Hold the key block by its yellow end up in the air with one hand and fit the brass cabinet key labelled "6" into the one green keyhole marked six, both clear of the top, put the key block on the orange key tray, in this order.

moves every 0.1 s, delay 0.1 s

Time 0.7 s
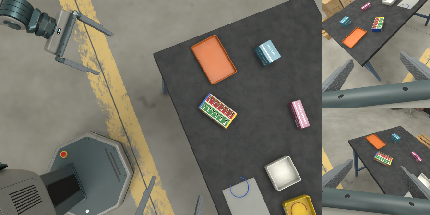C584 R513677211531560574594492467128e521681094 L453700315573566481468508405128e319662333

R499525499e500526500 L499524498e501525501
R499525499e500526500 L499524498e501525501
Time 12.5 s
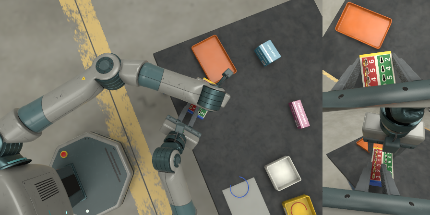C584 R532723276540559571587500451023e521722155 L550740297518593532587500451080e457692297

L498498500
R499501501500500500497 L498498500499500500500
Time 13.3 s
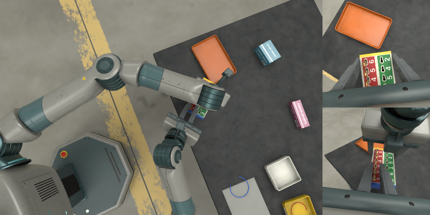C584 R534727280540558571587501450017e520724158 L550740297518593531587500451080e457693297

hold
hold
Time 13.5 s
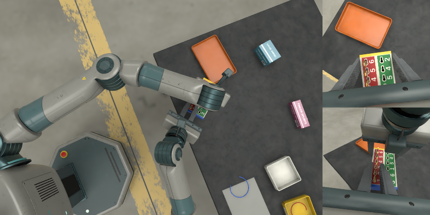C584 R534728281540559571587500450017e520724158 L550740297518593531587500451080e457693297

hold
R499498499500500500483
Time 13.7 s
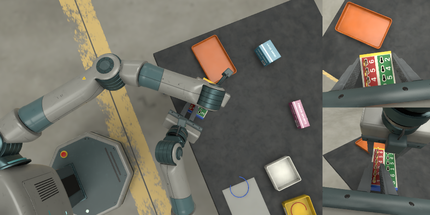C584 R534728281540559571587500450017e520725158 L550740297518593531587500451080e457693297

hold
hold
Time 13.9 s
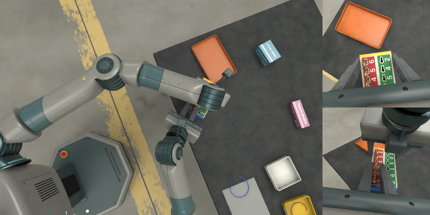C584 R534728281540559571587500450003e520724158 L550740297518593531587500451080e457693297

hold
hold
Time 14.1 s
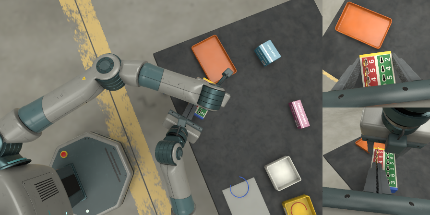C584 R534728281540559570587500450002e520724158 L550740297518593531587500451080e457693297

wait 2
R499493500
R499487499
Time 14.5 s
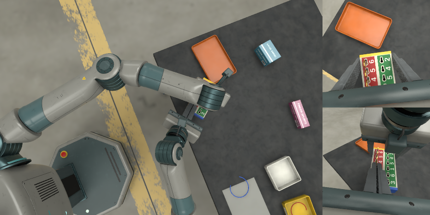C584 R534728281540559570587501450001e520724158 L550740297518593531587500451080e457693297

R499480499
R499477499
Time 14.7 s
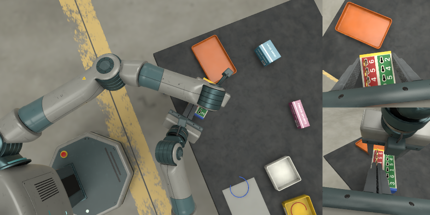C584 R535726281540559571587501450002e520723158 L550740297518593531587500451080e457693297

R504480497
R510486493
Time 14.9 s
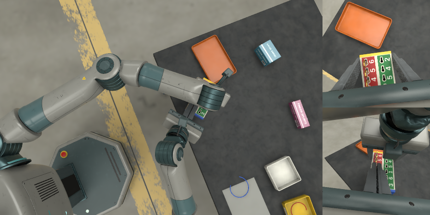C584 R535721281540559570587500450002e521720159 L550740297518593531587500451080e457693297

R518493488
R523497485
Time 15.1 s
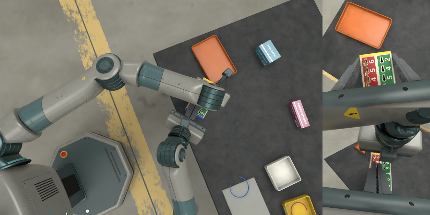C584 R537720280540559570587500450002e521719159 L550740297518593531587500451080e457693297

R520501487
R511503492
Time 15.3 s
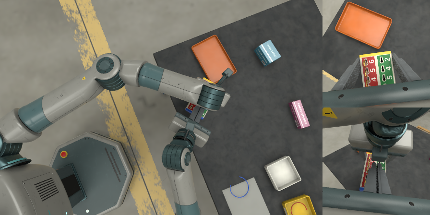C584 R542720277540559570587501450002e522719155 L550740297518593531587500451080e457693297

R504503496
R500501499
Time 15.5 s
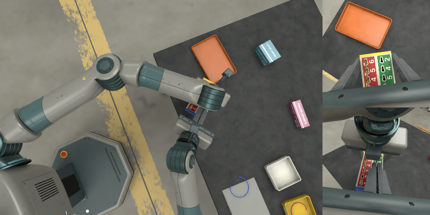C584 R543721277540559571587501450002e522719154 L550740297518593531587500451080e457693297

hold
hold
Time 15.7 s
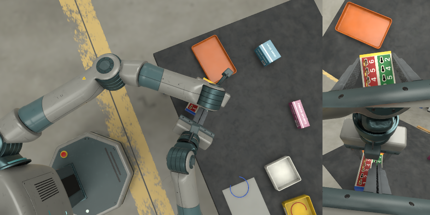C584 R543721277540559571587500450001e522720154 L550740297518593531587500451080e457693297

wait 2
R498500499
R498501499
R498502499
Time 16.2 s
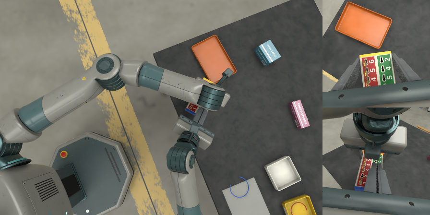C584 R543721277540559570587500450002e522720154 L550740297518593531587500451080e457693297

R499503499
R499504500
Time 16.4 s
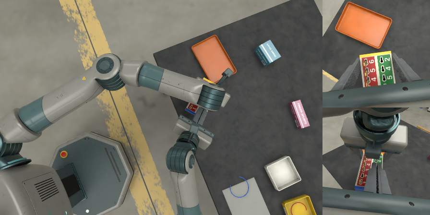C584 R543722277540559570587500450002e522720154 L550740297518593531587500451080e457693297

R499505500
R499505500
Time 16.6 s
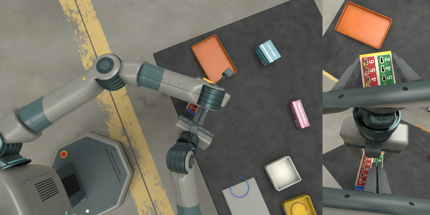C584 R543723277540559570587500450002e522721153 L550740297518593531587500451080e457693297

R499505499
R499505499
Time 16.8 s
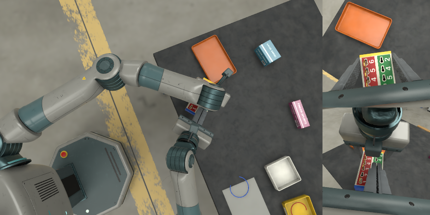C584 R543724277540559570587500450002e522721153 L550740297518593531587500451080e457693297

R499506499
R499506499
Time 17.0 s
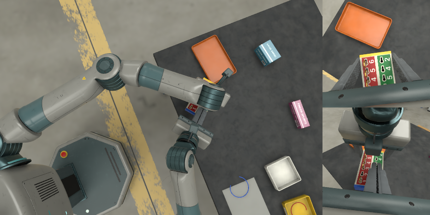C584 R543725277540559570587500450001e522722153 L550740297518593531587500451080e457693297

R499506499
R499506499
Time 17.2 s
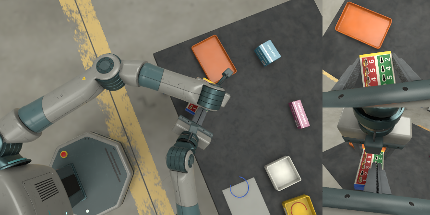C584 R543726277540559570587500450002e521723153 L550740297518593531587500451080e457693297

R499506500
hold
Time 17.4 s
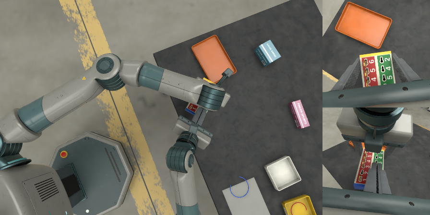C584 R543727276540559571587501450002e521724152 L550740297518593531587500451080e457693297

hold
hold
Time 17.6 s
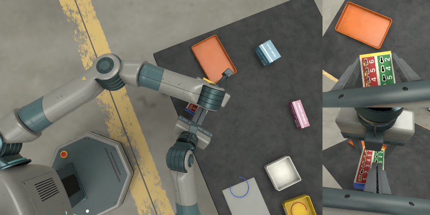C584 R543728277540559571587501450002e521724152 L550740297518593531587500451080e457693297

R498499499500500500516
hold
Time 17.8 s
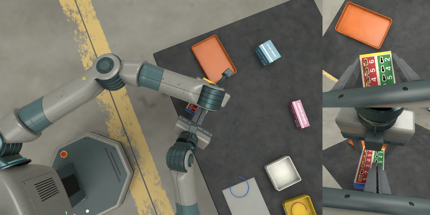C584 R543729277540559570587500450005e521725152 L550740297518593531587500451080e457693297

hold
hold
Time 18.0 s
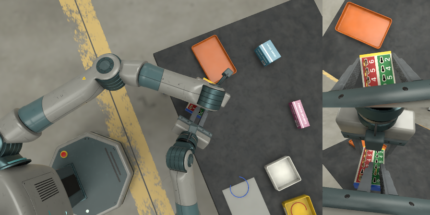C584 R543729277540559570587501450018e521725152 L550740297518593531587500451080e457693297

hold
hold
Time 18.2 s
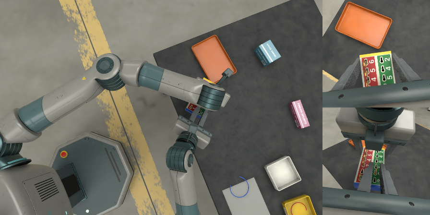C584 R543729277540559570587501450018e521725152 L550740297518593531587500451080e457693297

R496494493
R492488486
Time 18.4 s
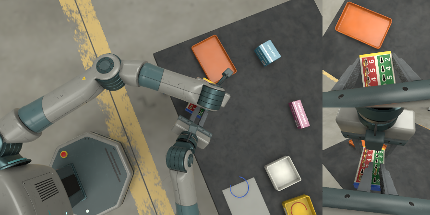C584 R543729277540559570587501450018e521725152 L550740297518593531587500451080e457693297

R487480475e506493482
R484477466500500500507e508489474 L499498499
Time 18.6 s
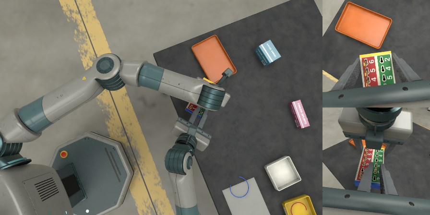C584 R541726273540559571587501450018e522724150 L550740297518593531587500451080e457693297

R487479455500500500500e508492464 L500498501500504500500
R492485446500500500512 L502498503500510500500
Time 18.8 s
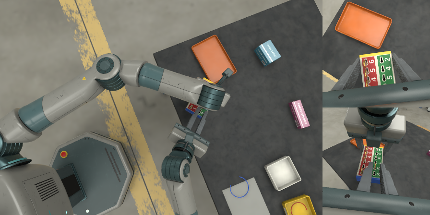C584 R539723268540558571587501450025e523722147 L550740297518593531587500451080e457693297

R497491440 L504498506501516500500
R499495438500500500506 L505498508501520500500
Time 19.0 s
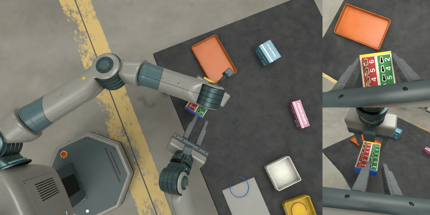C584 R538720259540558571587500450031e524721140 L551740298520593530584500446080e457694298

R500497438 L506498509501522500500
R501497441500499501503 L506498510501522500500
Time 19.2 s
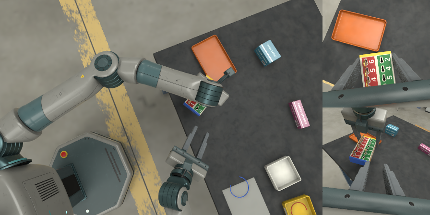C584 R538720248541558571587500450037e525722131 L552740299523593529577501436080e456694300

R500498449 L507498510501523500500
R500498460 L506498510501523500500
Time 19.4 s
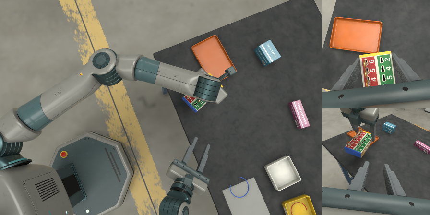C584 R538719239540558571587501450040e524722121 L553740301527593526568501426080e454694302

R499499475499500500500 L506499510501523500500
L506499510501523500500
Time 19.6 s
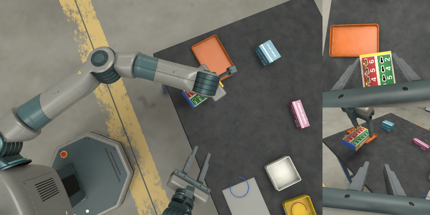C584 R539719231540558571587501451040e523722111 L555740303531593522554502416080e452694305

L506499510502523500500
L505498510502523500500
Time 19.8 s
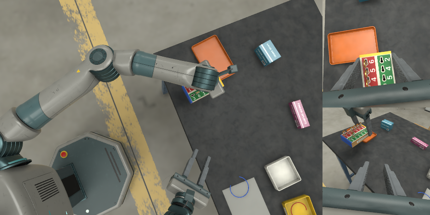C584 R539719230540558571587501451040e523722110 L556740305534592519542503409080e451694306

L505498509502523500500
L505499508502522500500
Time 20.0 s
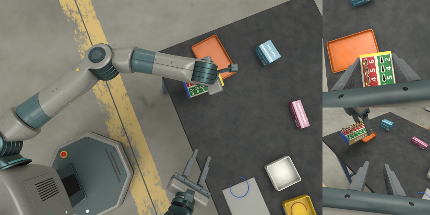C584 R539719230540558571587501451040e523722110 L558740306536592515529504404080e450695307

L505500509503522500500
R499499500 L504500509504522499500
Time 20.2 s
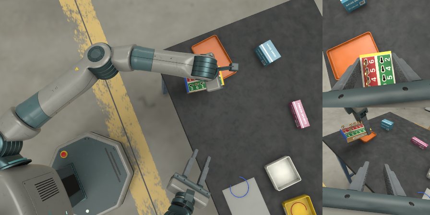C584 R539719230540558571587501451040e523722110 L559740308538592511516506401080e450695308

L504500510504523499500
L504500509504522499500
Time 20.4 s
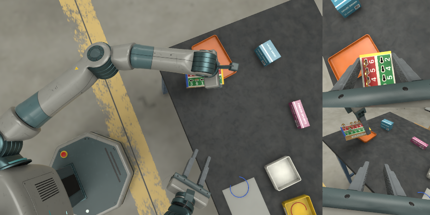C584 R539719230540558571587501451040e523722110 L560741310540591509503508400080e449695308

L504501509505522499500
L504502508506522498500
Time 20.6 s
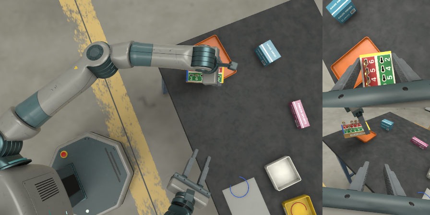C584 R539719230540558571587501451040e523722110 L561741311541591505490510401080e449696309

L503502508506522498500
L503502508506522498500
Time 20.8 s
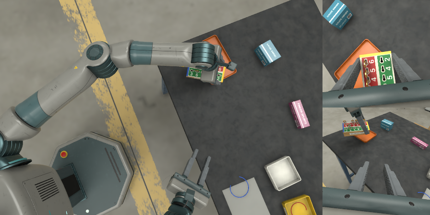C584 R539719230540558571587501451040e523722110 L562742312543590504480513403080e448696309

L503502508506522498500
L503502509507522498500
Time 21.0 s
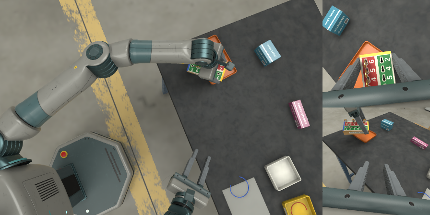C584 R539719230540558571587501451040e523722110 L562742314544590501468517407080e448696309

L503503508507522498500
L503503508507522498500
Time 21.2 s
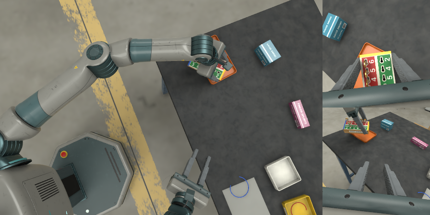C584 R539719230540558571587501451040e523722110 L563743316545589498453522414080e448697309

L503505508507522498500
L502507508506522498500
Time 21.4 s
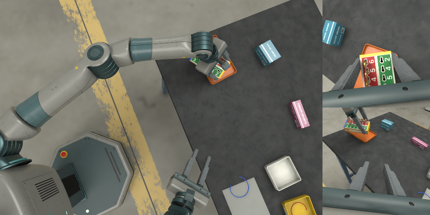C584 R539719230540558571587501451040e523722110 L564744317546589495443525422080e449697308

L502510508506521499500
L502513508505520500500
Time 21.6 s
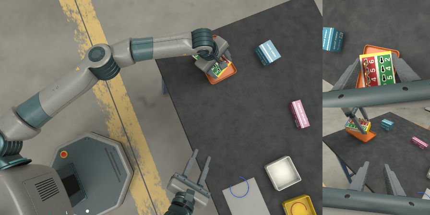C584 R539719230540558571587501451040e523722110 L565746318546588493436528429080e450698308

L502512506504517500500
L501509504503513500500
